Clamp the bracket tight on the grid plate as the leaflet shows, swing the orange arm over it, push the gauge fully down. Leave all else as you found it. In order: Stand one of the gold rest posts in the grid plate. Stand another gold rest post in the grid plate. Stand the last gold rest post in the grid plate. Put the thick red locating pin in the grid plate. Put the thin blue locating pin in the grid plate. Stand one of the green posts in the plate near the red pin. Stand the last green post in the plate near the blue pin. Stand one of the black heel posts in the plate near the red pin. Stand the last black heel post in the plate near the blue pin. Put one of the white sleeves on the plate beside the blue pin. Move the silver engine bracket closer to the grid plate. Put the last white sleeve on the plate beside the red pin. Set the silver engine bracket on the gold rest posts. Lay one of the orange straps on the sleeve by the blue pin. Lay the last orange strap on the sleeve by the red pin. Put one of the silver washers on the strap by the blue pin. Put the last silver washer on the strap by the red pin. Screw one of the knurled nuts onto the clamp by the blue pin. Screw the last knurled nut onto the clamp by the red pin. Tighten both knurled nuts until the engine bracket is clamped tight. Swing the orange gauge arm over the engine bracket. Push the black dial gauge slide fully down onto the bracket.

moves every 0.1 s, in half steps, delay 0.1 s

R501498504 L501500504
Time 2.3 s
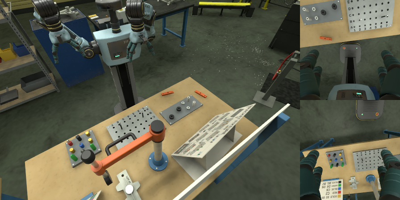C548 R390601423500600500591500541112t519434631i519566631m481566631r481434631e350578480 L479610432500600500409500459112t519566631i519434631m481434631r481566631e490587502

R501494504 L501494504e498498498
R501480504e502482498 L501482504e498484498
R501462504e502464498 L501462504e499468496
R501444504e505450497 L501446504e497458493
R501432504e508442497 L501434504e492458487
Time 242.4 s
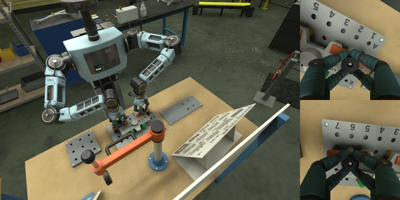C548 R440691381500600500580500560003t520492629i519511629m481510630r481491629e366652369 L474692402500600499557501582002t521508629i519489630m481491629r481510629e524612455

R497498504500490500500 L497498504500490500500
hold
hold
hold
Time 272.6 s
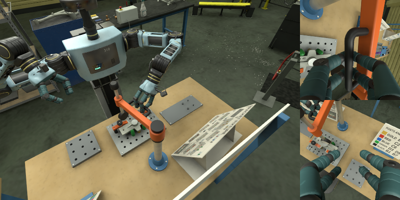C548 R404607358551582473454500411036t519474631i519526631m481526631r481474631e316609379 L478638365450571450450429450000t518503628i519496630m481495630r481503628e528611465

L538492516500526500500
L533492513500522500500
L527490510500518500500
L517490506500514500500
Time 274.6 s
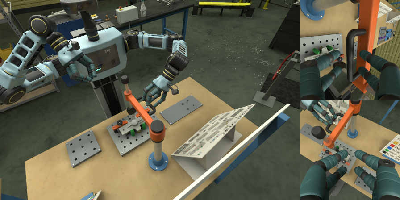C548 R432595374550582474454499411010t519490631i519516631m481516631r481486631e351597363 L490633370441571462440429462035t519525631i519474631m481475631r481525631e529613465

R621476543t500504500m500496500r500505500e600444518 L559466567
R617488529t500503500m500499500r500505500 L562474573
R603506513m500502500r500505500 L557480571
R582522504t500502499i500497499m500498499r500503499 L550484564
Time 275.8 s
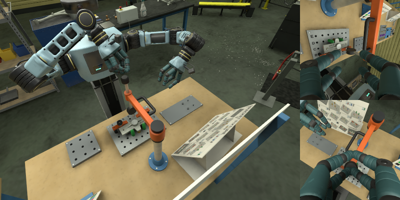C548 R465597383551582473454499411000t519500628i519511629m481507629r481497629e377588366 L509625391440571462440429462034t519525631i519475631m481475631r481525631e533612483

Rt500496501i500504501
hold
R492498499t500496502i500503502m500504502r500496502 L494498501
Ri500501502m500502502r500498502
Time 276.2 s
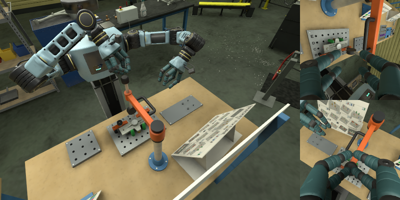C548 R465597383551582473454499411002t519496629i519514629m481510629r481494629e377588366 L509625391440571462440429462034t519525631i519475631m481475631r481525631e533612483

R492500499t500499502r500499502
Ri500498501m500499501r500501501
Ri500496500m500497500r500503500
Rt500501500i500495500m500496500
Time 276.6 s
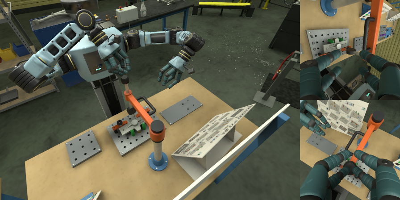C548 R464598382551582473454499411005t519494631i519515631m481512631r481492631e376588366 L509625391440571462440429462034t519525631i519475631m481475631r481525631e533612483

Ri500495500m500501500r500499500
Ri500495500
R498508502i500495500
R498520502t500501500i500494500m500501500r500499500
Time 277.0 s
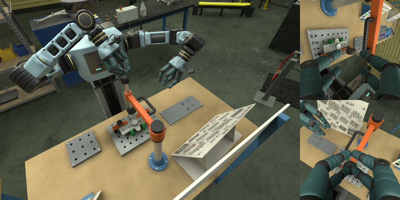C548 R464598382551582473454499411000t519495631i519510631m481511631r481493631e376588366 L509625391440571462440429462034t519525631i519475631m481475631r481525631e533612483

R498530502t500511495i500484492m500483493r500517492
R496536499t500522486i500469479m500468480r500532479
R496538499t500518489i500476484m500475486r500524485
R496544501502500500500t500510495i500486492m500487494r500512494
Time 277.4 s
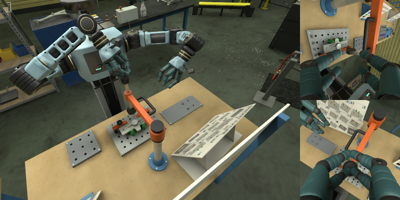C548 R464601382551582473454499411000t519496631i519506631m481507630r481497629e375590365 L509625391440571462440429462034t519525631i519475631m481475631r481525631e533612483

R498546502t500502499i500496497m500497499r500502499
R498546500t500500499i500498498m500500499r500500499
R498544500m500500499r500500499
R496540499
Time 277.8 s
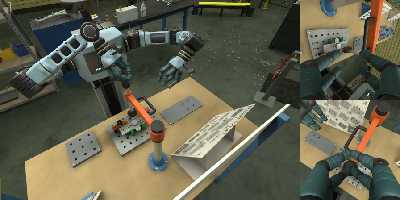C548 R464609382551582474454500411000t519496630i519508631m481508630r481496630e374593364 L509625391440571462440429462034t519525631i519475631m481475631r481525631e533612483

R496534501
R496528501m500499500
R496522501
R496518499
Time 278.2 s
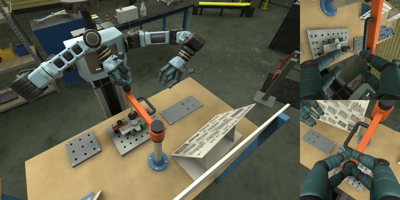C548 R464615382551582474454500411000t519495630i519508630m481509629r481495629e373596362 L509625391440571462440429462034t519525631i519475631m481475631r481525631e533612483

R498512500
R498510502r500502500
Rm500498500
hold
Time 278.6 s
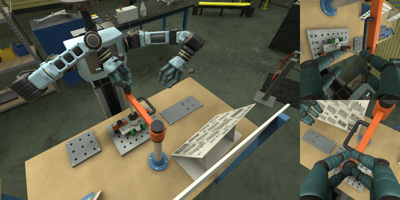C548 R464616382551582474454500411000t519495630i519508630m481509629r481495629e373597362 L509625391440571462440429462034t519525631i519475631m481475631r481525631e533612483

hold
R496486499t500499500i500500499m500500501r500499500
R494460499t500487502i500511501m500510502r500487502
R480426501t500474502i500523501m500522502r500475502
R457410506t500472501i500525501m500524501r500473501 L496496501
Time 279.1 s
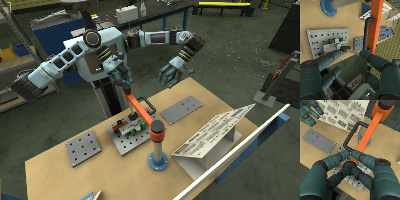C548 R464613382551582474454500411007t519489631i519512631m481512631r481490630e373596363 L509625391440571462440429462034t519525631i519475631m481475631r481525631e533612483

R422422509t500481499
R394448509i500509500
R374470508
R366486505t499500500i500501500m500501500
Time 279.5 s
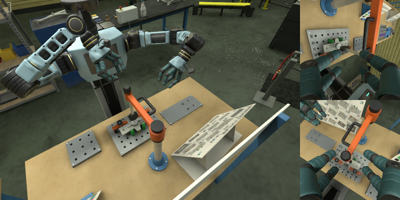C548 R454601383551582474454500411051t519466631i519533631m481533631r481468631e367592364 L509624391440571462440429462034t519525631i519475631m481475631r481525631e533612483

R370492506t500501500e394516509
R380494507
R394494509t500501500i500499500r500501500
R410496509
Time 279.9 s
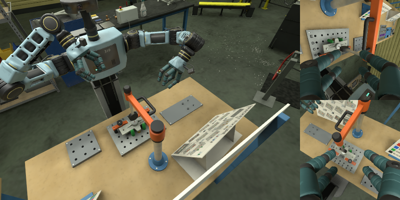C548 R431599384552581474454500411052t519466631i519534631m481534631r481466631e349594364 L508624391440571462440429462034t519525631i519475631m481475631r481525631e533612483

R428498506
R447498505
R467500503
hold
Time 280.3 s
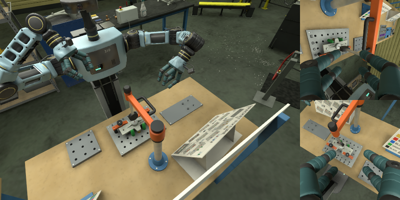C548 R419598385552582474454500411051t518467631i519533631m481534631r481467631e338597367 L508624391440571462440429462034t519525631i519475631m481475631r481525631e533612483

R494500501
hold
hold
hold
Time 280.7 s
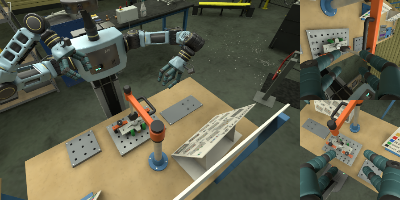C548 R418599385551582474454500411051t518467631i519533631m481534631r481467631e336598368 L509624391440571462440429462034t519525631i519475631m481475631r481525631e533612483

hold
hold
R499500504
hold
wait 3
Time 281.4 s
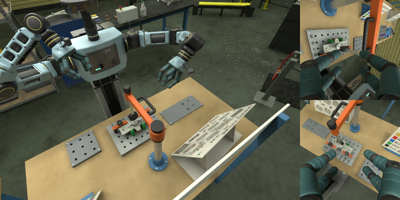C548 R418599385551582474454500411051t518467631i519533631m481534631r481467631e337598368 L509624391440571462440429462034t519525631i519475631m481475631r481525631e533612483

hold
hold
hold
hold
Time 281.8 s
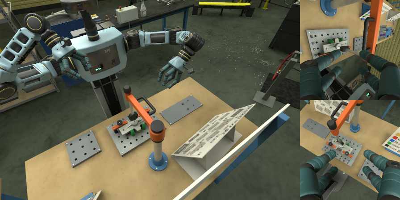C548 R418599385551582474454500411051t518467631i519533631m481534631r481467631e337598368 L509624391440571462440429462034t519525631i519475631m481475631r481525631e533612483

hold
hold
hold
hold
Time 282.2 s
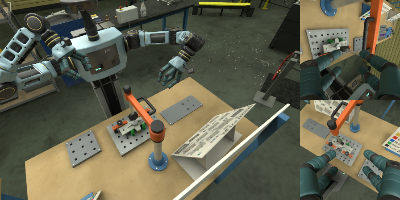C548 R418599385551582474454500411051t518467631i519533631m481534631r481467631e337598368 L509624391440571462440429462034t519525631i519475631m481475631r481525631e533612483

done
